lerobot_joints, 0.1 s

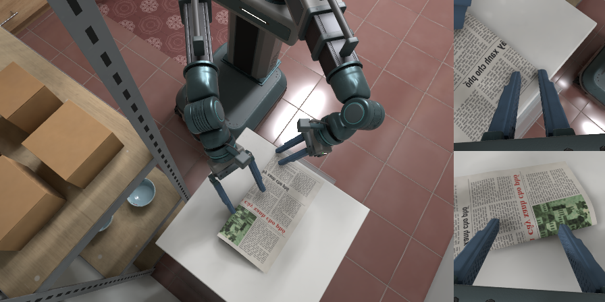R joints -42 146 148 25 -53 141, 614 452 358, 21 65 -73, 95 -30 0, 80. L joints 50 49 49 32 -92 86, 461 463 330, 39 -37 -84, -70 -71 -1, 23. Torso joints 607. Camera 756 479 1049, -29 -19 -94, -59 81 2
{"right_j1.pos": -42.2, "right_j2.pos": 146.2, "right_j3.pos": 147.6, "right_j4.pos": 25.3, "right_j5.pos": -53.4, "right_j6.pos": 141.4, "right_grip.pos": 100, "left_j1.pos": 50.1, "left_j2.pos": 48.5, "left_j3.pos": 48.5, "left_j4.pos": 32.3, "left_j5.pos": -92.2, "left_j6.pos": 85.7, "left_grip.pos": 28, "t1.pos": 607.2}

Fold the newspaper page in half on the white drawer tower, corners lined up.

{"right_j1.pos": -42.0, "right_j2.pos": 150.1, "right_j3.pos": 151.3, "right_j4.pos": 28.1, "right_j5.pos": -59.4, "right_j6.pos": 133.9, "right_grip.pos": 100, "left_j1.pos": 49.9, "left_j2.pos": 48.5, "left_j3.pos": 48.5, "left_j4.pos": 32.0, "left_j5.pos": -91.9, "left_j6.pos": 85.8, "left_grip.pos": 29, "t1.pos": 606.5}
